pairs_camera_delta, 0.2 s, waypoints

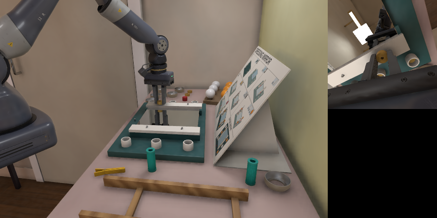R -15 -34 912, 5 93 37, -91 -11 40, 23. Base. Camera 375, -5 -93 -37

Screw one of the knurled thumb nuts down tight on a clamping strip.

position x=-1 y=+1 z=-1 rotation rx=+2.4 ry=+44.7 rz=+18.0 grip=-23 | base forward=+0 left=+0 turn_left=+0.0
